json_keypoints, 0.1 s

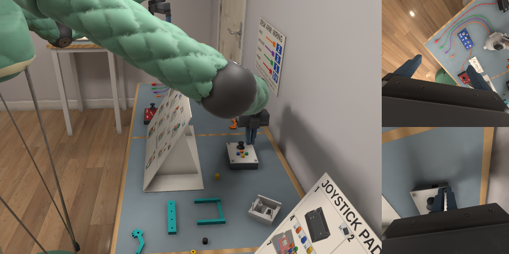R 741 -456 845, 1 0 -100, 78 -63 0, 7. L 906 236 1119, 2 1 -100, 0 -100 -1, 110. Base. Camera -167 -1056 1503, 62 62 -49, 71 -70 0
{"right": {"points": [740.2, -456.0, 964.7, 730.4, -447.3, 844.6, 751.6, -464.5, 844.7]}, "left": {"points": [903.9, 235.1, 1239.1, 905.7, 170.7, 1118.7, 906.0, 300.7, 1119.4]}, "base": [0.0, 0.0, 0.000]}

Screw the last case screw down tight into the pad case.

{"right": {"points": [739.7, -455.7, 959.8, 731.6, -449.5, 839.8, 747.1, -462.6, 839.8]}, "left": {"points": [904.1, 234.9, 1238.9, 905.9, 170.6, 1118.5, 906.2, 300.6, 1119.3]}}
